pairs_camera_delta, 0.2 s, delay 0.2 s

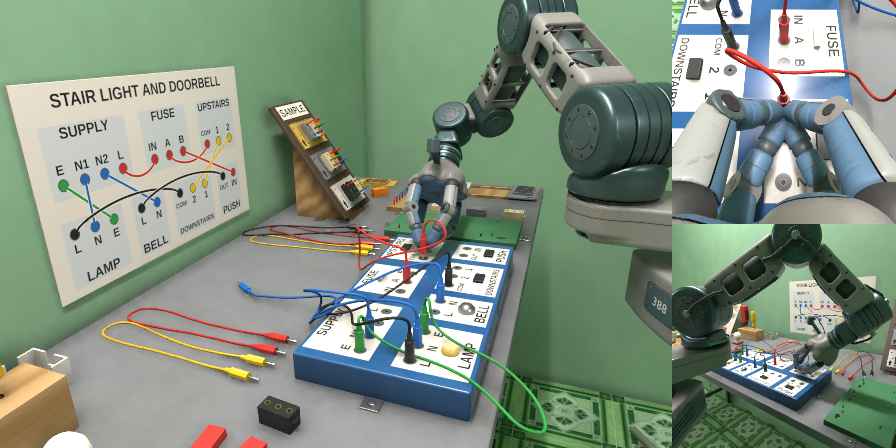R 161 26 888, -28 86 -43, -43 29 85, 4, tips 0 -14 156, 12 0 159, 0 9 158, -7 0 157. Base. Camera 396, -5 -94 -33

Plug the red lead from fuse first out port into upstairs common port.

position x=+0 y=+5 z=+2 rotation rx=+0.1 ry=+0.1 rz=-0.2 grip=-4 thumb thumb_x=+0 thumb_y=+18 thumb_z=-12 index index_x=-29 index_y=+0 index_z=-24 middle middle_x=+0 middle_y=-26 middle_z=-22 ring ring_x=+24 ring_y=+0 ring_z=-21
